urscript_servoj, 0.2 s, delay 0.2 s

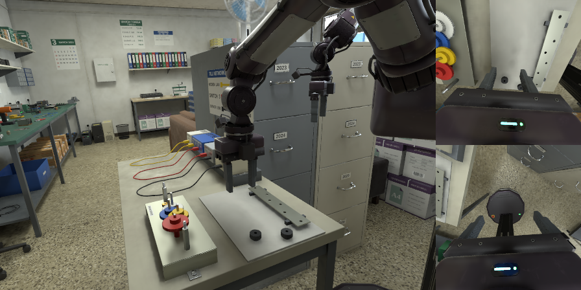R joints 158 20 -125 136 -39 40 -155, 300 -61 215, 0 0 -100, 0 -100 0, 110. L joints -22 117 12 122 -66 14 101, 379 363 109, 0 1 -100, -53 -85 0, 52. Torso joints 696. Base. Camera 95 846 372, 56 -78 -27, -82 -57 -5
servoj([2.7595, 0.3461, -2.1746, 2.3772, -0.6831, 0.6921, -2.7076]) # right
rq_move(0) # right
servoj([-0.3888, 2.0409, 0.2078, 2.1317, -1.1566, 0.2449, 1.7666]) # left
rq_move(135) # left
set_torso([0.696])
set_base([0.000, 0.000, 0.0000])

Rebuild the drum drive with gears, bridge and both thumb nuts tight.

servoj([2.7589, 0.3449, -2.1739, 2.3763, -0.6829, 0.6919, -2.7068]) # right
servoj([-0.5629, 2.1423, 0.3799, 2.3395, -1.0568, 0.1690, 2.0904]) # left
